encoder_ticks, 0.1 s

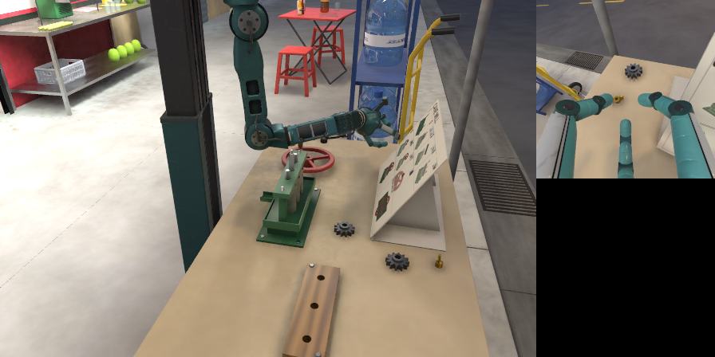R joints -9 -3 104 68 -43 76, 542 163 98, 77 27 -59, -11 -84 -53, 43, tips 0 -30 152, 26 15 153, -26 15 152. Torso joints 667. Base. Camera 228 -1238 719, -7 87 -49, 100 7 -2
1951,2014,3235,2824,1553,2907,43,0,-30,152,26,15,153,-26,15,152,667,0,0,2048

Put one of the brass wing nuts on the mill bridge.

1917,2097,3114,2810,1546,2899,43,0,-30,152,26,15,153,-26,16,153,667,0,0,2048
